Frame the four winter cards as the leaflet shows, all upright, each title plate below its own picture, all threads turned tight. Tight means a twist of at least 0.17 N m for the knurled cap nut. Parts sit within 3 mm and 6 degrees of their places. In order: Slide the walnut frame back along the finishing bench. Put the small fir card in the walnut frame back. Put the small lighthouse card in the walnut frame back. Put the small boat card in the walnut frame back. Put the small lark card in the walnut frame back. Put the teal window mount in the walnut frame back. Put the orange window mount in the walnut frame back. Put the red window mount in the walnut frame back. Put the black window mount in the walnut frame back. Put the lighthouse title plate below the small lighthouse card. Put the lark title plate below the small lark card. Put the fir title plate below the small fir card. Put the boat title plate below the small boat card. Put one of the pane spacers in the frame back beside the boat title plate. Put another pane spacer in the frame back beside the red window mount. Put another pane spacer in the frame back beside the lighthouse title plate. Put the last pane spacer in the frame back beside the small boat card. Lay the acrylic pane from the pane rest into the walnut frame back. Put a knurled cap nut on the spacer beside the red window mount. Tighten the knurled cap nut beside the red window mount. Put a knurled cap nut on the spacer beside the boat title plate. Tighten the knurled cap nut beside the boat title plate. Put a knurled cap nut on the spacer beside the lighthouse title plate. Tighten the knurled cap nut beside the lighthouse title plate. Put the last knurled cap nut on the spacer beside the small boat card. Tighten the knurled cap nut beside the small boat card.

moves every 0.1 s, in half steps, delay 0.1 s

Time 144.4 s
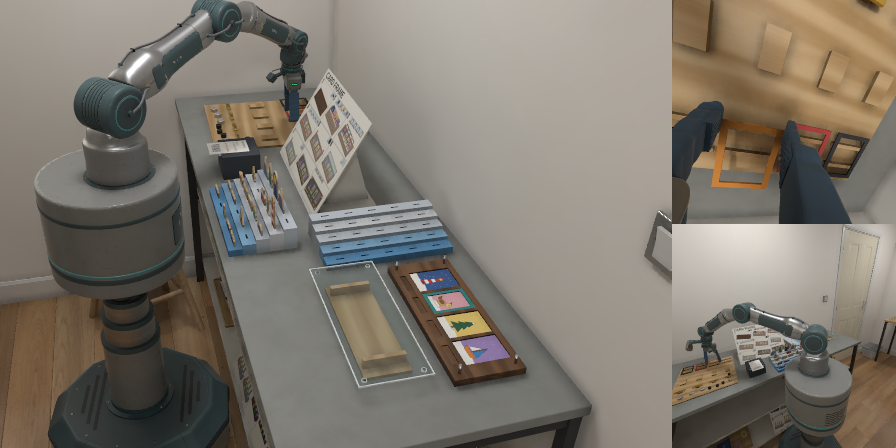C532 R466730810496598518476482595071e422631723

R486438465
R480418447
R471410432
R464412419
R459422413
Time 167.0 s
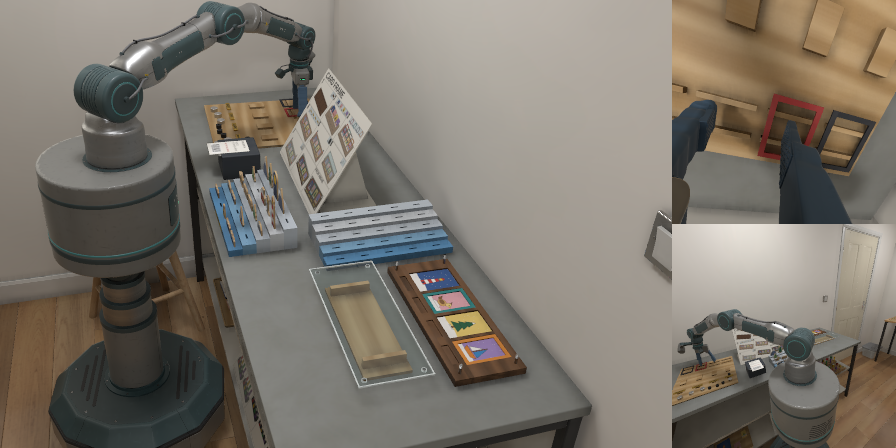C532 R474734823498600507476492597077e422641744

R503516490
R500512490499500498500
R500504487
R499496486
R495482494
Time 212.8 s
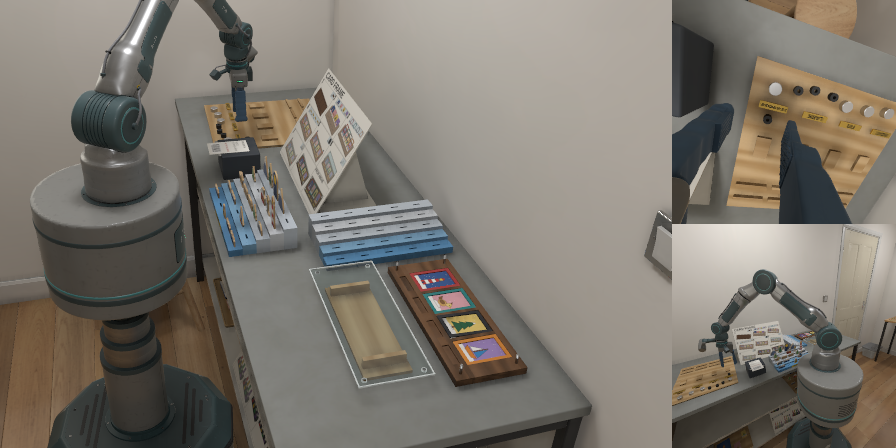C532 R428719773497599513476486596061e403597694

R496540511
R498524504
R498516501500500500500
hold
hold
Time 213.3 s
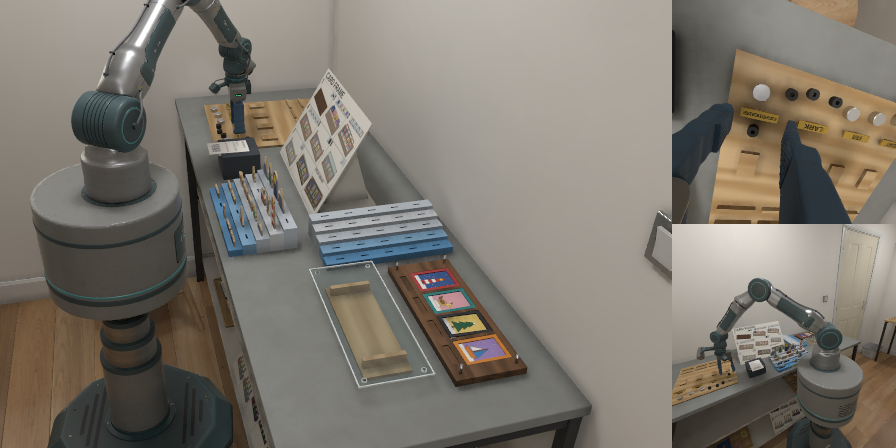C532 R426729777496599514476485596061e404604699

hold
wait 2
R499498496
R501498494
hold
hold
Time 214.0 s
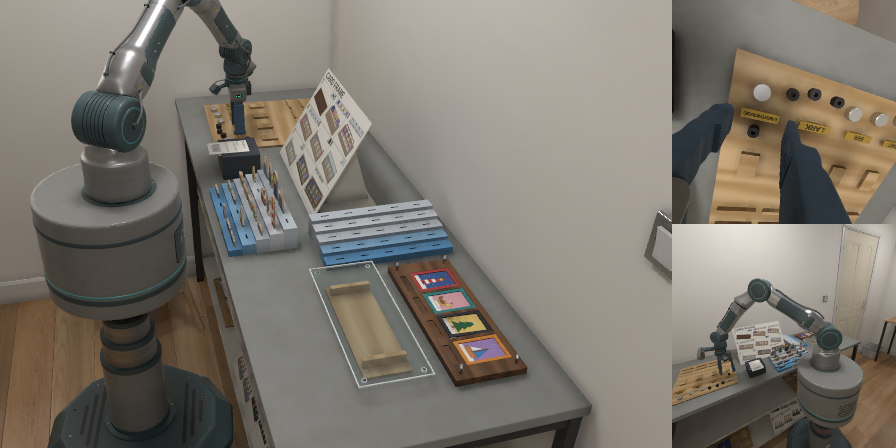C532 R426730777496599514476485596061e404604699

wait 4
R498512497
R495526496
R495532496
R496524495
R498518497
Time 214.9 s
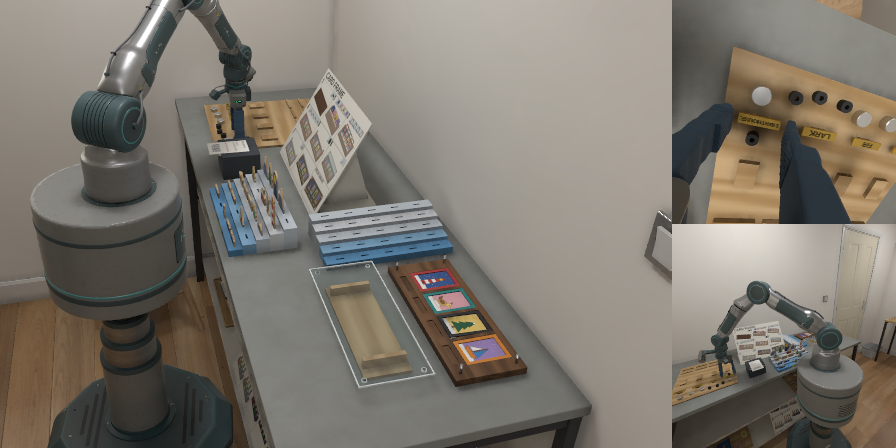C532 R426735776496599514476485596061e404606701

R498516497
R499512496
R499506496
R499500496
hold
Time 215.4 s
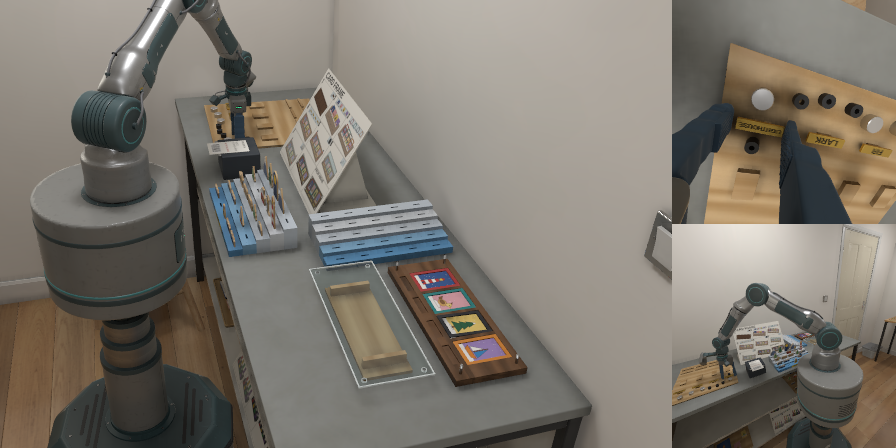C532 R426738776496599514476485596061e405608702

R499496498500500500492
hold
hold
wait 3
R499498498502500499497
hold
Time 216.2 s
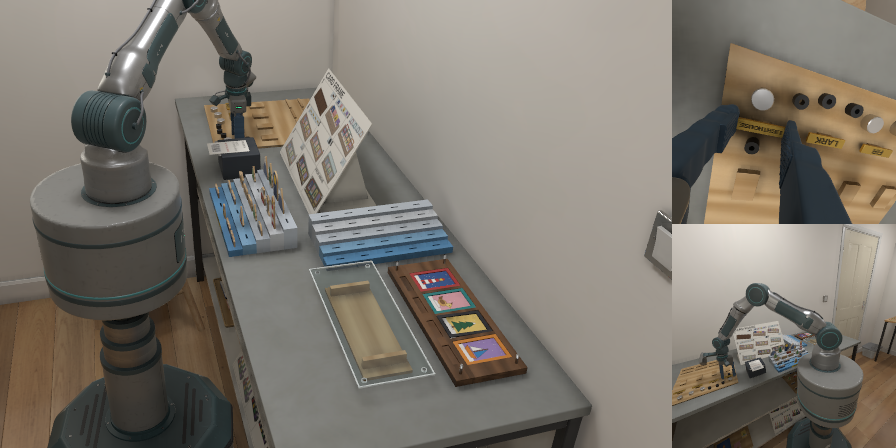C532 R426738776496599514476485596055e405608702

hold
R498482497
R498466497
R499458498
R499466498
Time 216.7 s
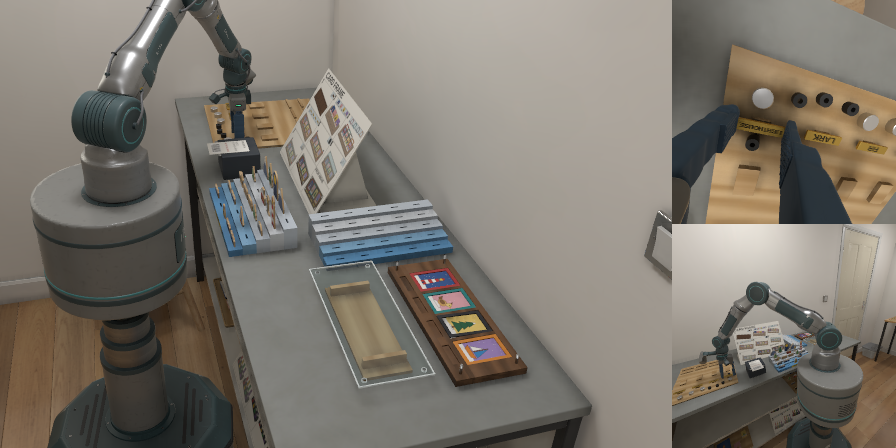C532 R426736776497599515476485596055e404606701

R499476498
R499484498
hold
R499494498
hold
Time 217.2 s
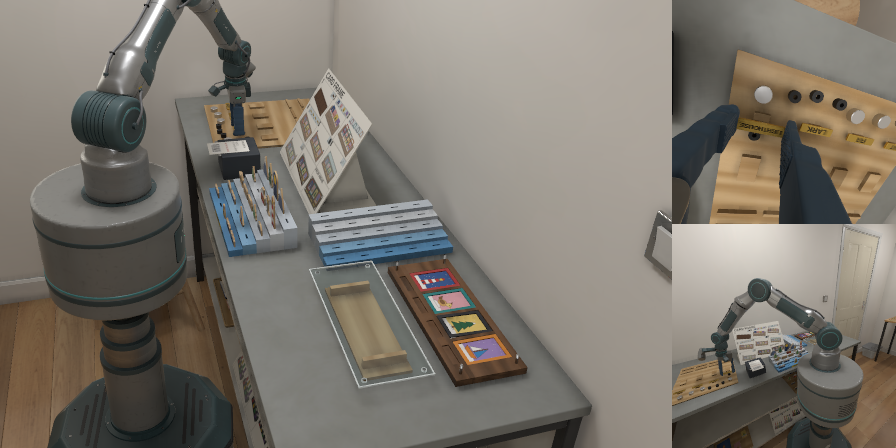C532 R426731776497599515476485596055e404604699

hold
R503476490
R510452480
R526422458500500500500
R539412433
R551412411498500501500
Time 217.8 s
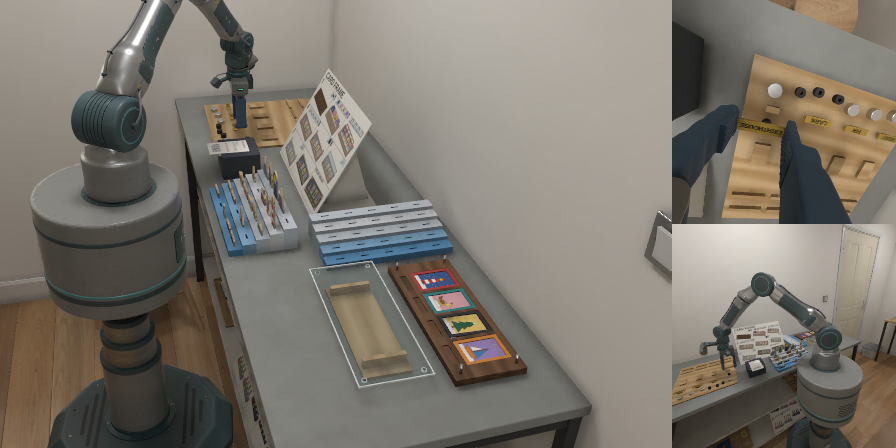C532 R430720771497599515476485596055e404598694

R555424398
R558440388497498500500
R557450384
R558460378
R559466377
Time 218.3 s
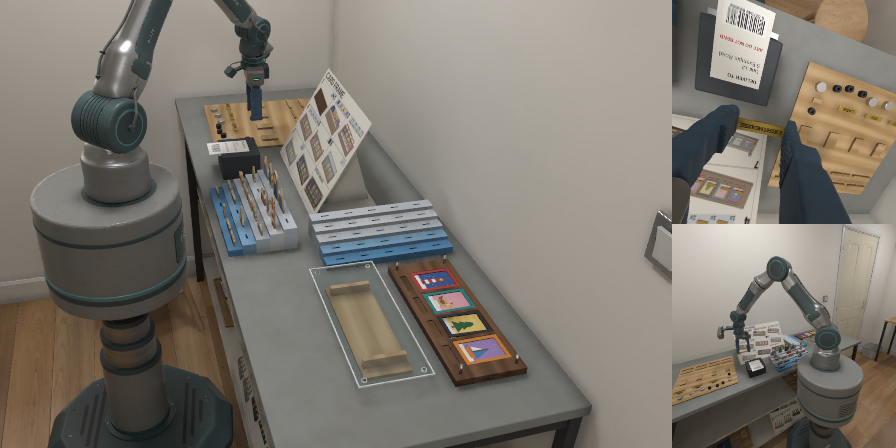C532 R444704744496599515475485596055e407582674

R560474374496500501500
R558480375
R557486374497498500500
R559492372
R560496371
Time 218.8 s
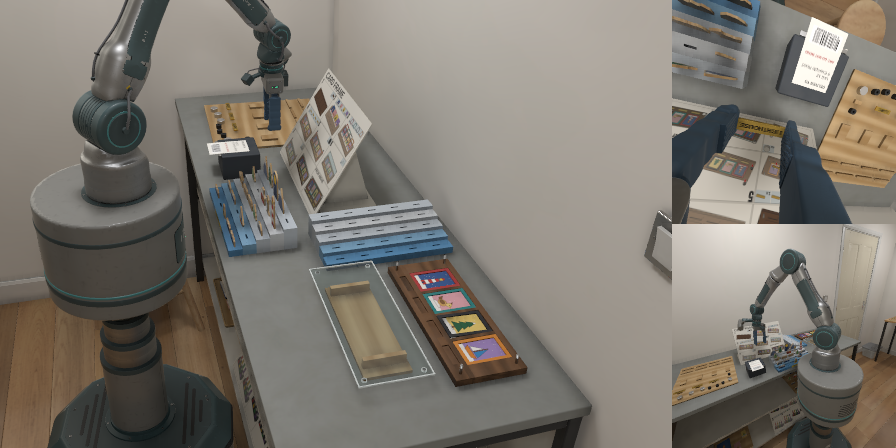C532 R460699714496599514474486596055e410574656

R561500373496500498500
R560502374
R560506374
R561510373
R563512374496498501500
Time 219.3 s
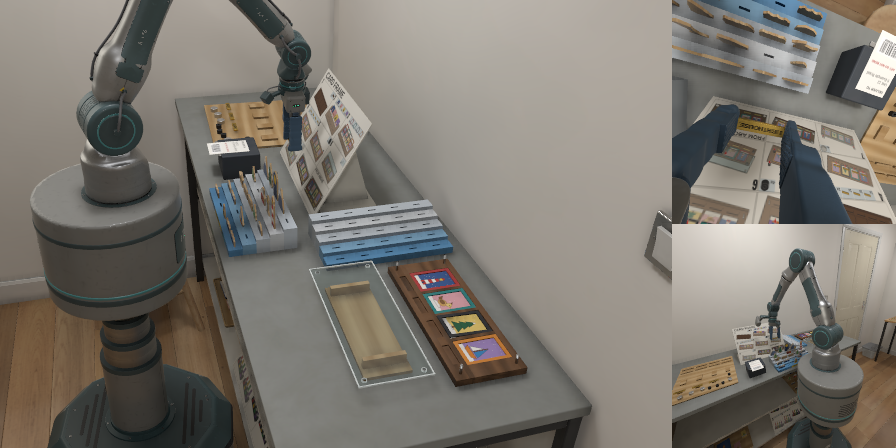C532 R475700682496599513474486596055e415571643

R565514375
R567516376
R567518376496500498500
R569518379
R570522381
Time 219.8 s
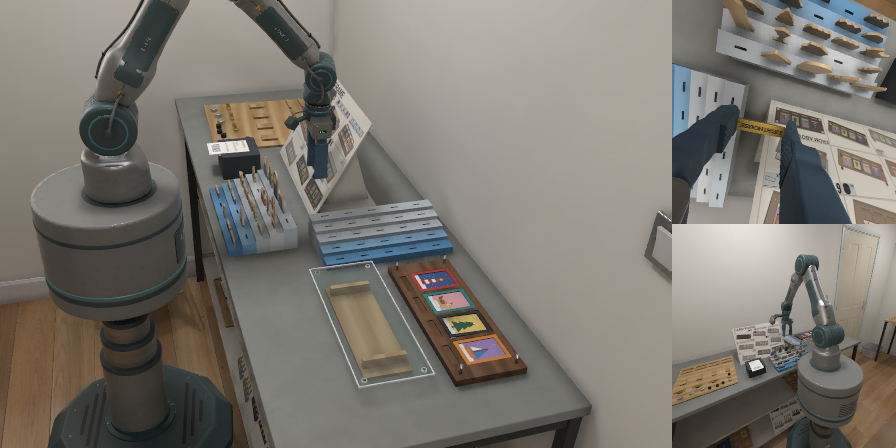C532 R492704652496599511473488596055e425575632

R570524381
R572526383
R576526385496498498500
R577528386
R579530389
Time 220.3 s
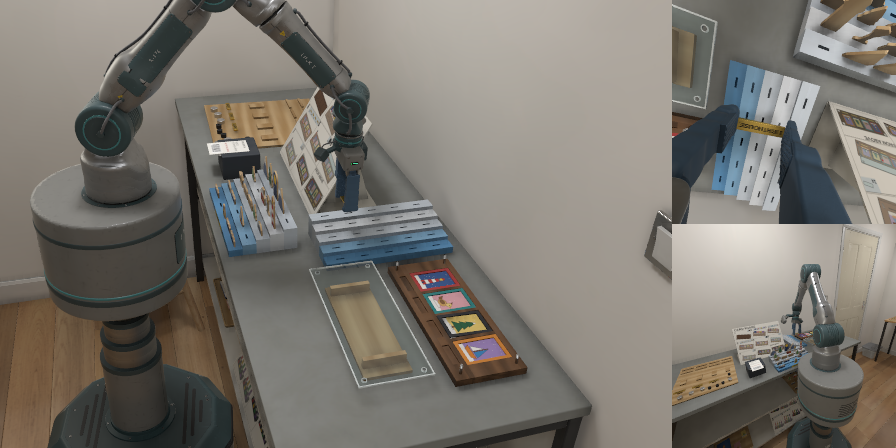C532 R511710623496599510472489595055e439583620

R580534391
R583536394
R584540399498500497500
R582542407
R571544425
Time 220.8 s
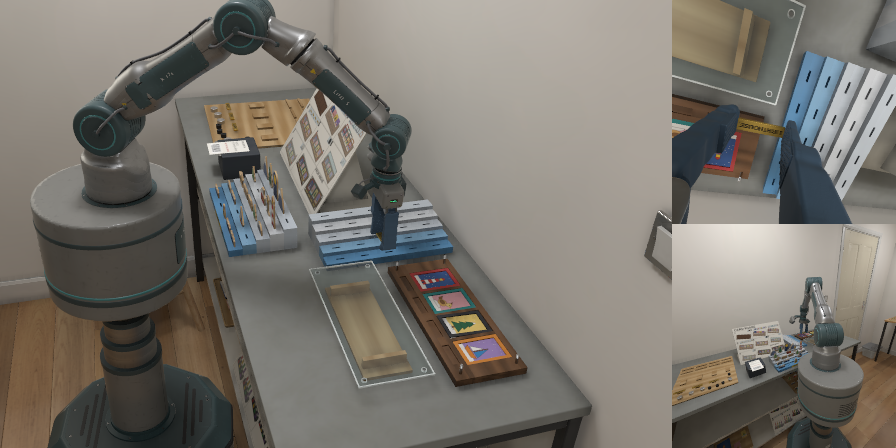C532 R531719596496599510472489595055e454600606

R558544444
R537538467
R521530481
R510520493
R505512496499498498500
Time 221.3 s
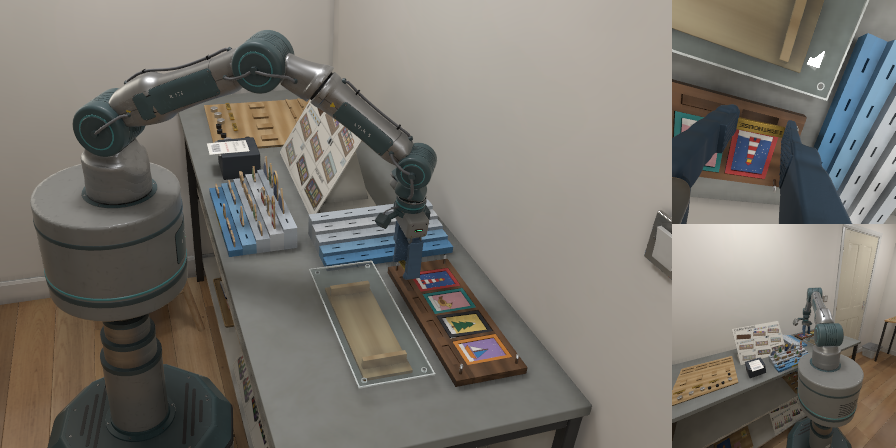C532 R543729585497599509472490596055e463617599

hold
R498500501499500498500
hold
hold
hold
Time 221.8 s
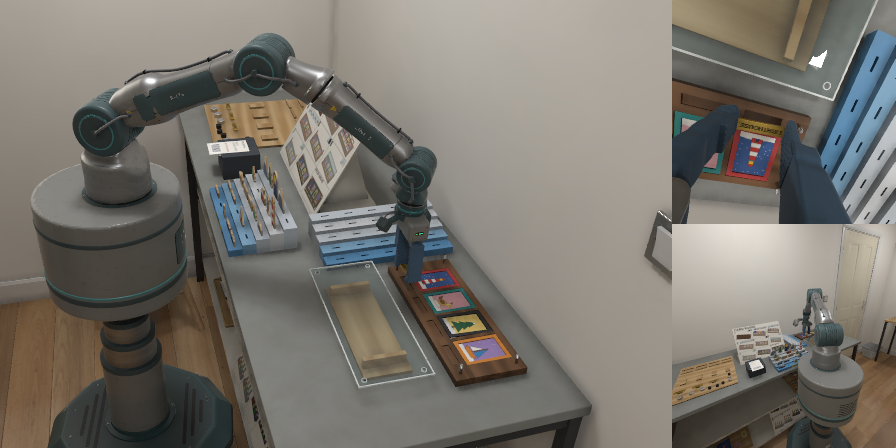C532 R543730585497600509472491595055e464619599

hold
hold
R496498505
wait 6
R497510502500498500500
R497522502500496500500
R497528502
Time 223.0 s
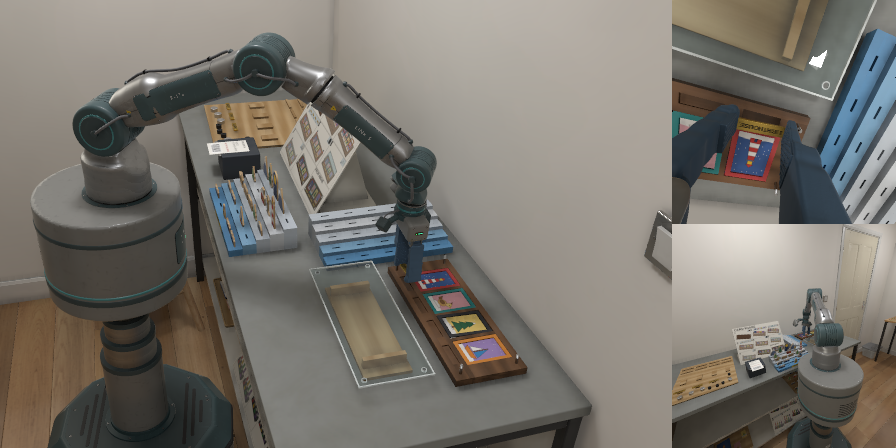C532 R543732585497600509471491595055e465620599

R498522501
R497516502
R497508502
R497502502
hold
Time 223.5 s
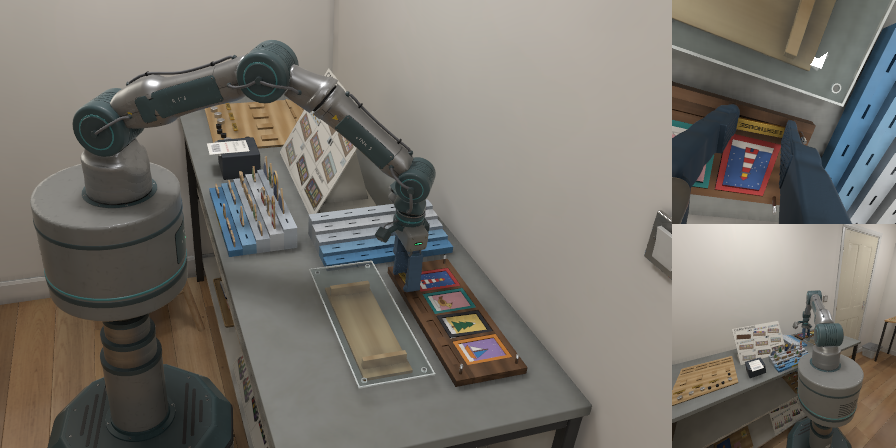C532 R543737586497600509470491595055e466622599

hold
hold
R498496501500498500503
hold
hold
hold
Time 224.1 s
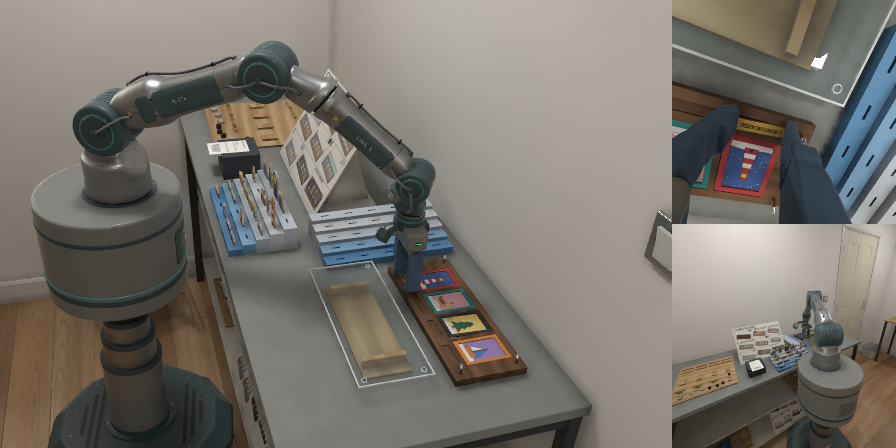C532 R543737586497600509469490595057e466623599

R499496498
R500496497
R502498496
R503498498
R502488499
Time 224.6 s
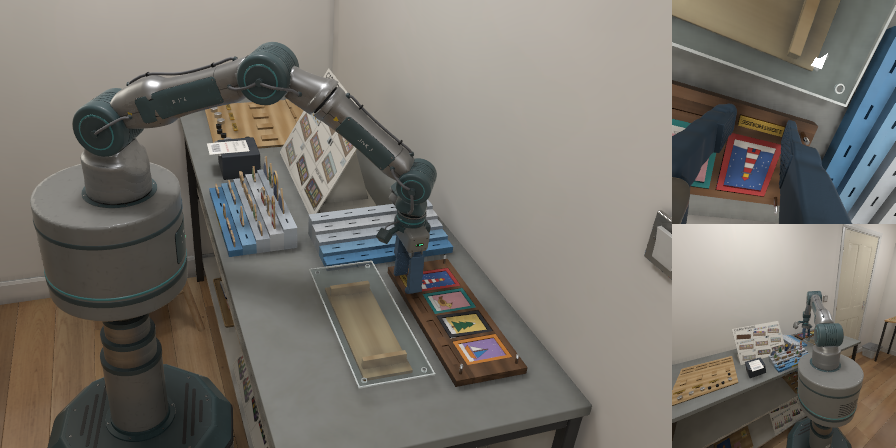C532 R544737585497600509469490595058e466624598

R500470500
R498460501
R498460501
R497470502
R498478501
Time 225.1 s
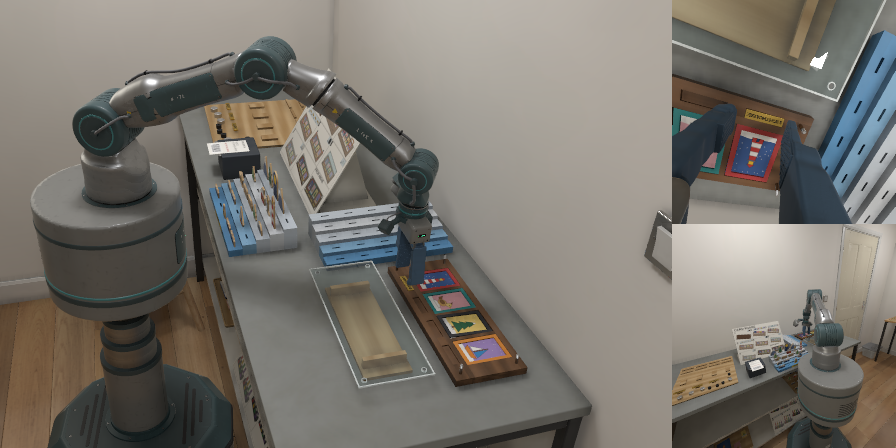C532 R544731584497600509469490595058e465620598

R498486501
hold
hold
R497496502
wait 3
R489476508
R477454520500502500503
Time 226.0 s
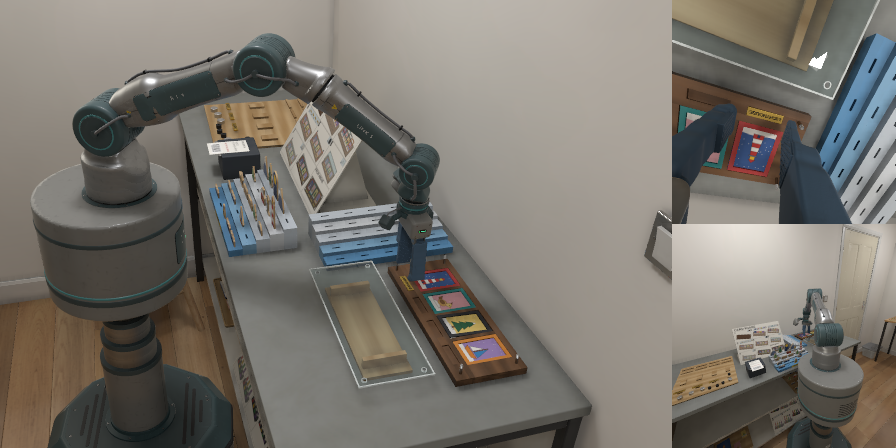C532 R544728584497600509469490595058e464619599

R454432545
R433430571
R419436592
R415448603
R414458608501502502500
